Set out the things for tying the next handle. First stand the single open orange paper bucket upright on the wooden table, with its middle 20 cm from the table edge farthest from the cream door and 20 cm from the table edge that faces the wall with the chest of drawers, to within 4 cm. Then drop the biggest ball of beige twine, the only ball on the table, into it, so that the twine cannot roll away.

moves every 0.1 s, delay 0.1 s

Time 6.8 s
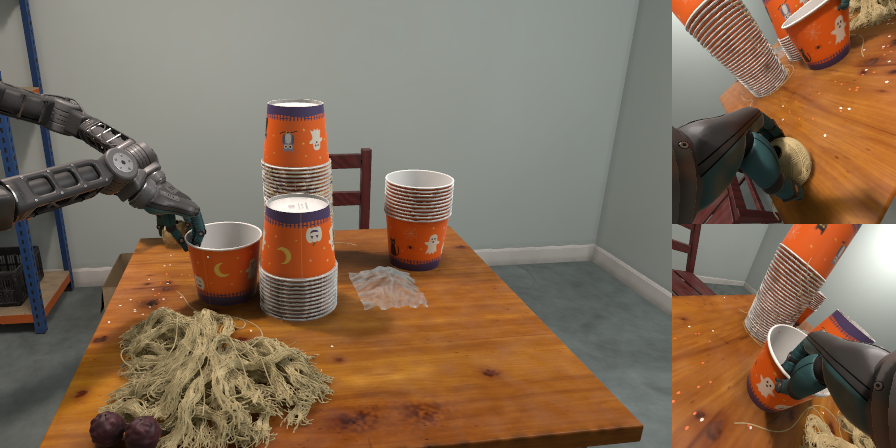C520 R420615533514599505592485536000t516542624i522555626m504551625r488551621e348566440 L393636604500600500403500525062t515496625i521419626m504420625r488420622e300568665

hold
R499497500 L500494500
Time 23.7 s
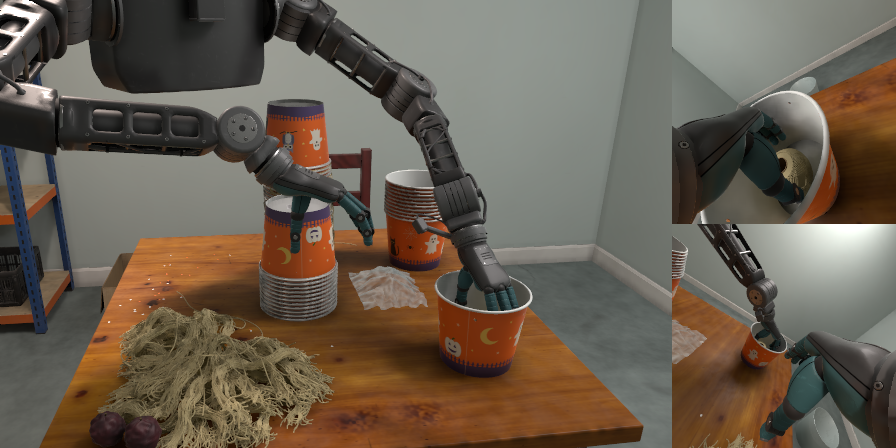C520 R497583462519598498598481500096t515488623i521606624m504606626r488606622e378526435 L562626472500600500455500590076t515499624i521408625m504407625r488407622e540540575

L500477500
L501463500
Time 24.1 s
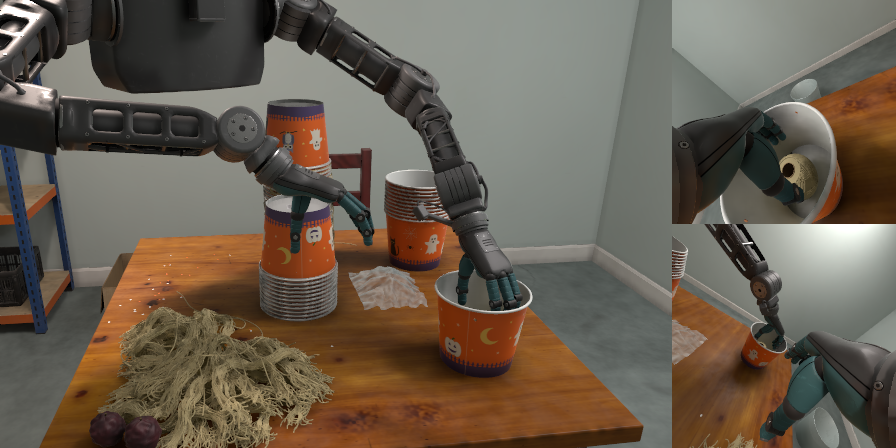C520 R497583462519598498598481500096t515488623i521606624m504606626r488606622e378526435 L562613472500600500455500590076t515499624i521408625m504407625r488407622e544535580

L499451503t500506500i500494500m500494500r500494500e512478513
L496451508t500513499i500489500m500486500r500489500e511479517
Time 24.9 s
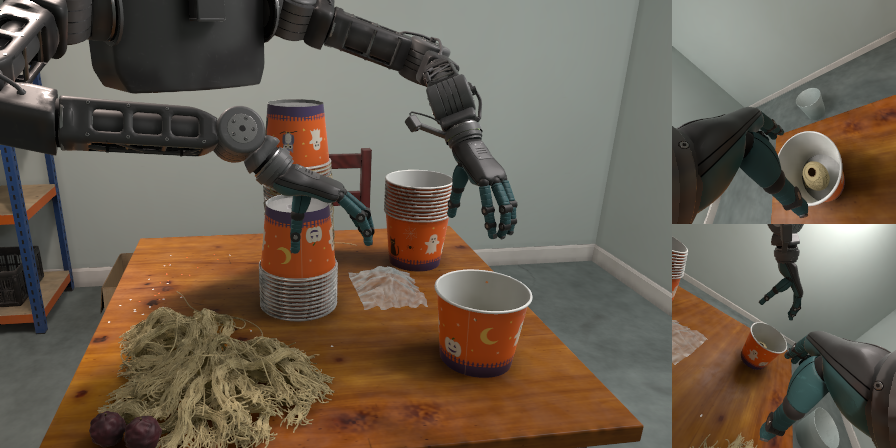C520 R497583462519598498598481500096t515488623i521606624m504606626r488606622e378526435 L558579482500600500455500589096t515512623i521396625m504394625r488393622e551521595

hold
hold
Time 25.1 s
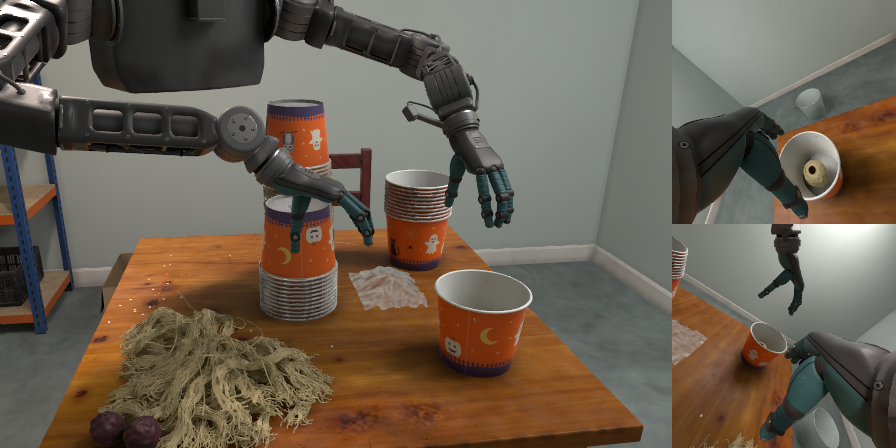C520 R497583462519598498598481500096t515488623i521606624m504606626r488606622e378526435 L557577483500600500455500589096t515512623i521396625m504394625r488393622e551520596

hold
hold
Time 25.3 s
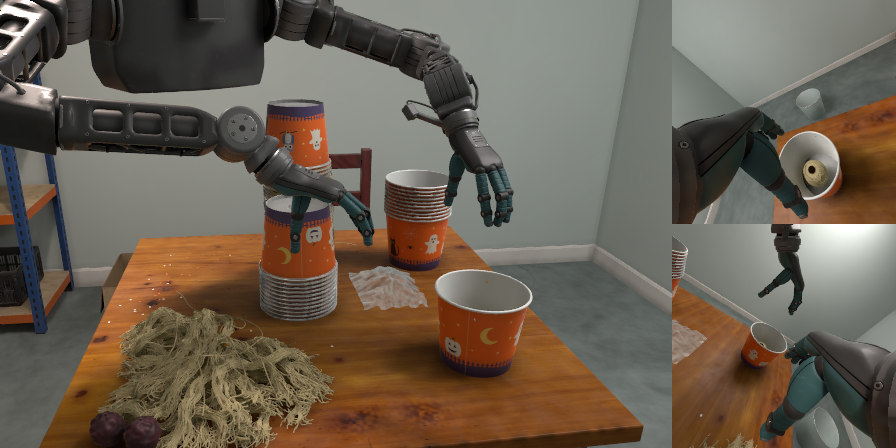C520 R497583462519598498598481500096t515488623i521606624m504606626r488606622e378526435 L557577483500600500455500589096t515512623i521396625m504394625r488393622e551520596

hold
hold
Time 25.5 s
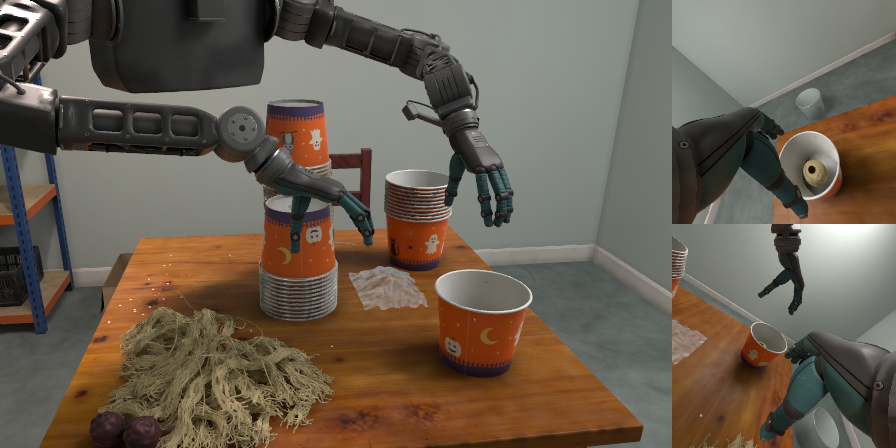C520 R497583462519598498598481500096t515488623i521606624m504606626r488606622e378526435 L557577483500600500455500589096t515512623i521396625m504394625r488393622e551520596

hold
hold
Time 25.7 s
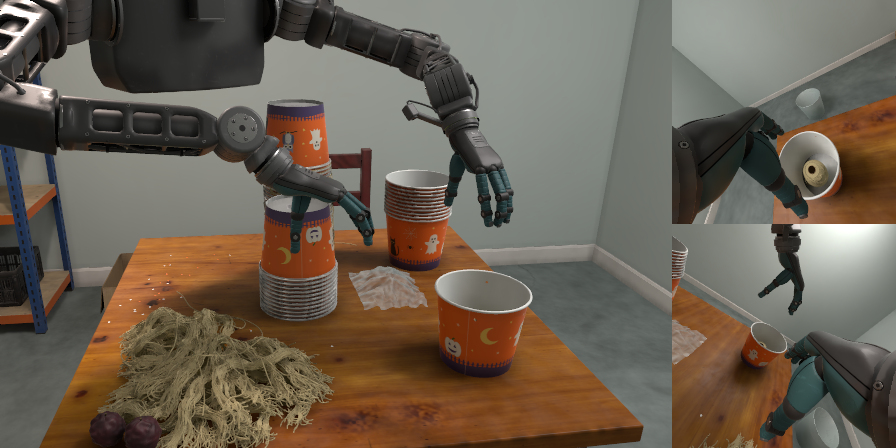C520 R497583462519598498598481500096t515488623i521606624m504606626r488606622e378526435 L557577483500600500455500589096t515512623i521396625m504394625r488393622e551520596

hold
hold
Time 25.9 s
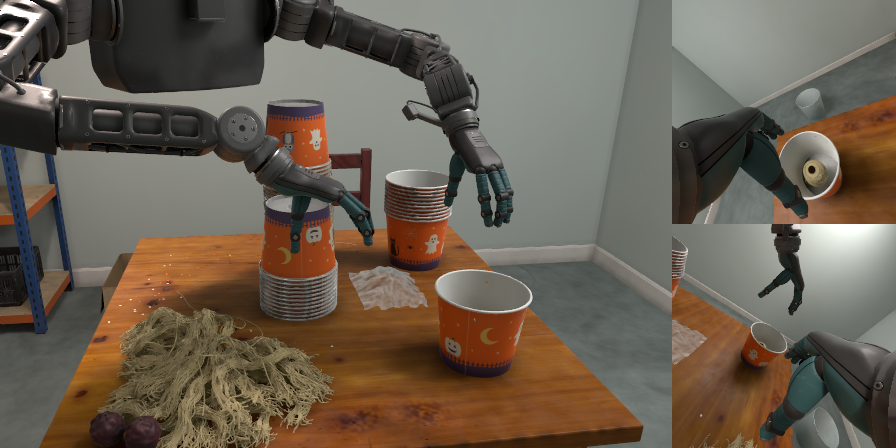C520 R497583462519598498598481500096t515488623i521606624m504606626r488606622e378526435 L557577483500600500455500589096t515512623i521396625m504394625r488393622e551520596

done
